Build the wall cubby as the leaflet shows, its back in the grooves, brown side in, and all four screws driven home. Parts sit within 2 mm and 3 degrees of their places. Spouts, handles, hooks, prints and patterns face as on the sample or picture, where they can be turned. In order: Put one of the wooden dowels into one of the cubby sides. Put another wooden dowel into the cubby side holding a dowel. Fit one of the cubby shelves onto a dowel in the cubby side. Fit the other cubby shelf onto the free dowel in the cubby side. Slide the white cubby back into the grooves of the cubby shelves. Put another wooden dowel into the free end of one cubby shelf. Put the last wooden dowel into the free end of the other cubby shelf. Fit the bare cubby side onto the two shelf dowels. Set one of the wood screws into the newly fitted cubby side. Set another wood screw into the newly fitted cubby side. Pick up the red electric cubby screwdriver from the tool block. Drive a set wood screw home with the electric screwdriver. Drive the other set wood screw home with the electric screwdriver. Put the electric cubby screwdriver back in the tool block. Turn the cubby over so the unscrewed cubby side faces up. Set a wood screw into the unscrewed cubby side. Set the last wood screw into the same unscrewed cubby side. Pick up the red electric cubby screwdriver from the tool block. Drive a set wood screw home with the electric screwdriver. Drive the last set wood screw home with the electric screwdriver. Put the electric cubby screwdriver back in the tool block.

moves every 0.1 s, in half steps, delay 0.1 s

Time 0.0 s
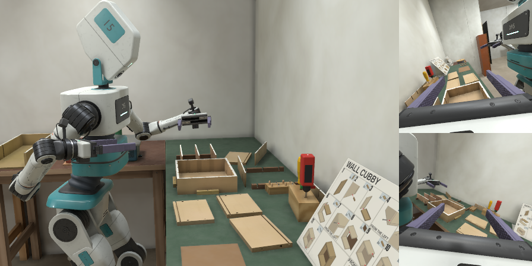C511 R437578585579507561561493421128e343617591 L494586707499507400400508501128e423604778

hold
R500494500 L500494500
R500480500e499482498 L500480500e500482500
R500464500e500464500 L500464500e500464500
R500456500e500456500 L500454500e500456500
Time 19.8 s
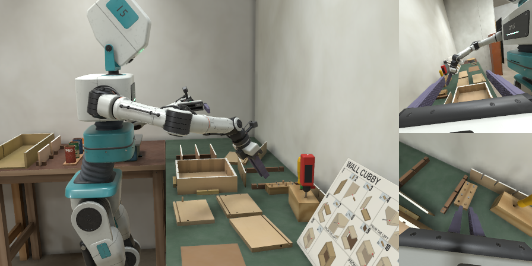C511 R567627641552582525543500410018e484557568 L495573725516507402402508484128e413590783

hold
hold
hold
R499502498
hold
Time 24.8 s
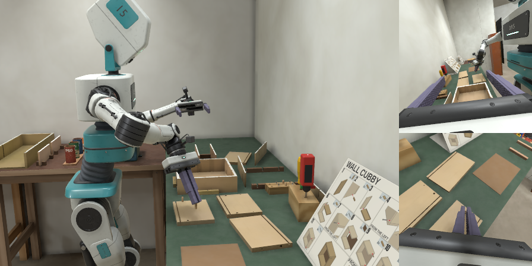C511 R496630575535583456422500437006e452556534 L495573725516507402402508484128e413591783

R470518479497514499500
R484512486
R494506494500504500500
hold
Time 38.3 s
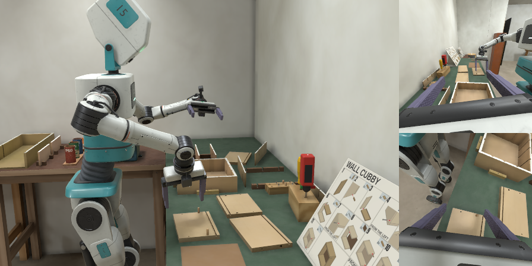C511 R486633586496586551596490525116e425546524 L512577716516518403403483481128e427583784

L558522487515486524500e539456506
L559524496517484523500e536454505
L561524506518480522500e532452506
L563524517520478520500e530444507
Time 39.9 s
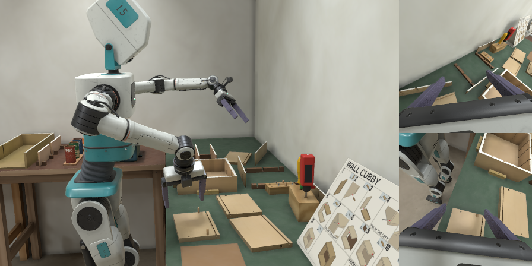C511 R486633586496586551596490525116e425545524 L555586749552567447453471417128e444544787

L508494523503492501500e500488500
hold
hold
hold
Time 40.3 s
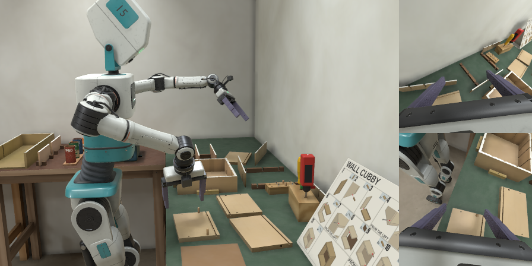C511 R486633586496586551596490525116e425546524 L556585753555568451457472414128e444541787

hold
R501498502500502500460 L500500500500500500460
R506492517499510503460 L500500500500500500460
R514486536502520506460 L500500500500500500460
R520478551503528508460
R526474559503534508460 L500500500500500500460
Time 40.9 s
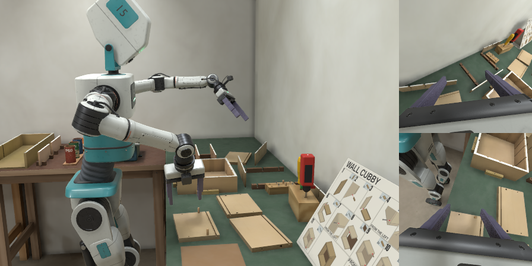C511 R487631590498586551598492517082e426546524 L556585753555568451457472414109e444541787

R527472566503538508460 L500500500500500500460
R527472566502538511460 L500500500500500500460
R527472566502538511460 L500500500500500500460
R526472564504536510470 L500500500500500500460
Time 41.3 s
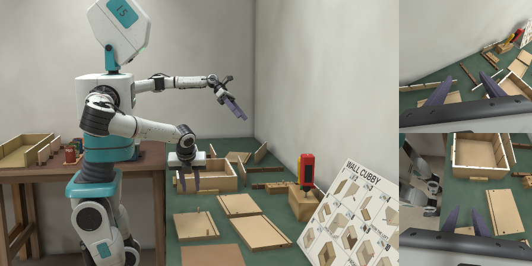C511 R493625604506585552599499490030e431547525 L556585753555568451457472414073e444541787

R526474559504536510500 L500500500500500500460
R525474558504536510500 L500500500500500500460
R523474559504536510500e548496517 L500500500500500500460
R525474558503536508500 L500500500500500500467
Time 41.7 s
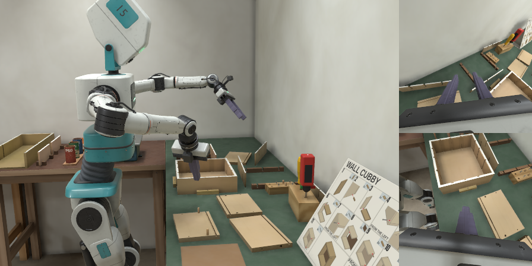C511 R498620616513585551594505467000e440548528 L556585753555568451458472414044e444541787

R525474558503534508500
R523476559504536510500
R524474560504538510500
R526472564502538511500
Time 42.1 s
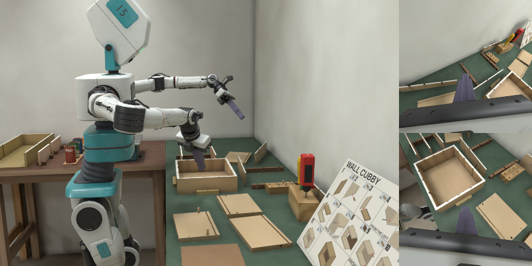C511 R503614629521585548582512444000e453547534 L556585753555568451458472414000e444541787

R527472566503540512500
R529470569505542511500e574488564
R530468573503544512500e577480572
R532466577503548512500e575480585
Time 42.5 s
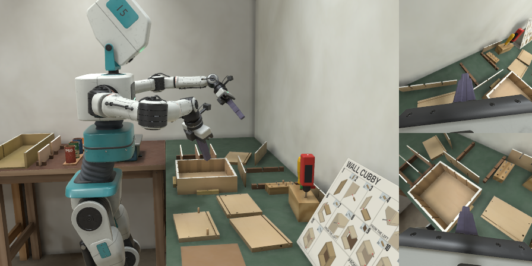C511 R509608645527587541557520420000e469546546 L556585753555568451458472414000e444541787

R533464581503550512500e571478602
R533462586503552512500e565476610
R534462587504554514500e554472615
R534462587506554513500
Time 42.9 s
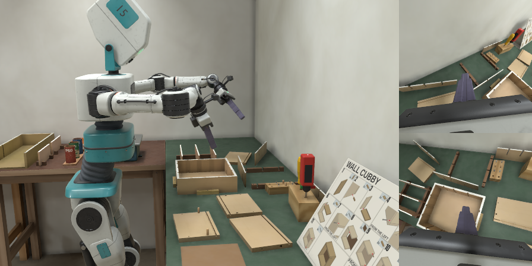C511 R516600663532589531522525406000e485541568 L556585753555568451458472414000e444541787

R534462587504554514500
R533462586503552512500
R526466578504546510500
R521472563503538508500
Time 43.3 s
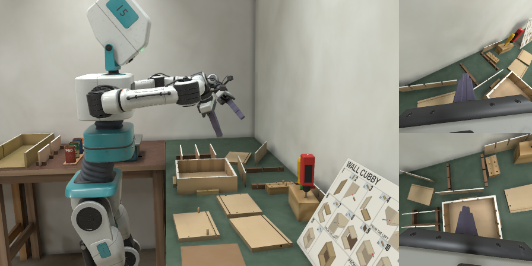C511 R524591682533592520480527406000e491535595 L556585753555568451458472414000e444541787

R515482543503526505500
R513488527502516503500
R509494514501508502500
hold
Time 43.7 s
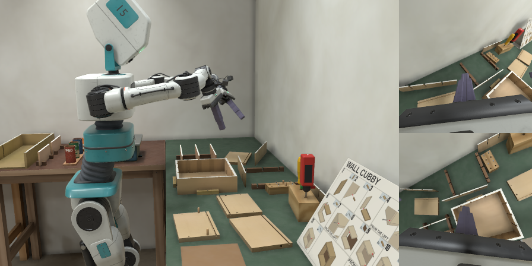C511 R527587693532594514458527413000e491532610 L556585753555568451458472414000e444541787

R500500500502500499500
hold
B500500499
B500500495
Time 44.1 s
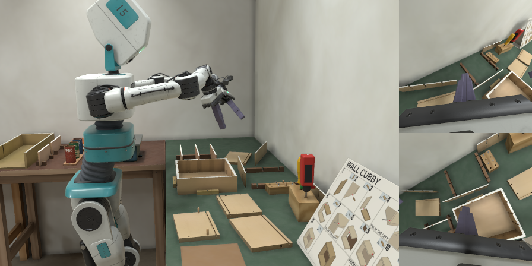C511 R528587693532594514457527414000e490532611 L556585753555568451457472414000e444541787

B499500486
B499500475
R501500497 L501500497 B498500465
R501500497 B498500456
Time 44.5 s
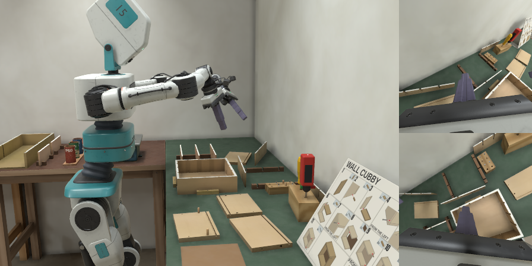C511 R529587688533594513454527416000e488532607 L560585747553568449454472416000e449541785

L501500497 B498500448
R499500498 B498500441
B497500435
B497500429
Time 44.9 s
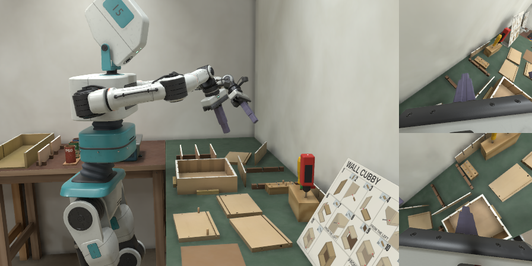C511 R530587670534594508443528422000e478532593 L569585724545568442443472422000e467541775

L501498497 B497500425
B496501423
B496501422
B497500421
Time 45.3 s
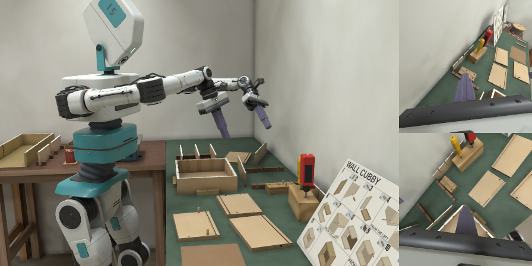C511 R528587640535594501428528437000e459532576 L578585684531568434428472437000e490541756

R499500498 B497500423
R501500497 B497500426
B497500430
L499500503 B497500435
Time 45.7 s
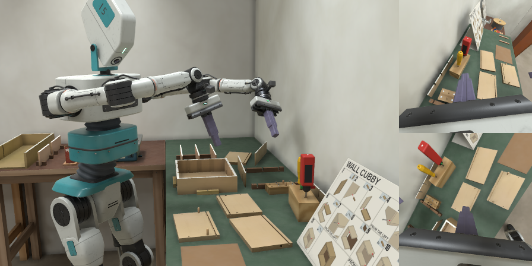C511 R516587606534594492413528458000e436532564 L576585635513568428414472458000e509541731

B497500442
L501500502 B498500449
R501500502 B498500458
L501500502 B499500467
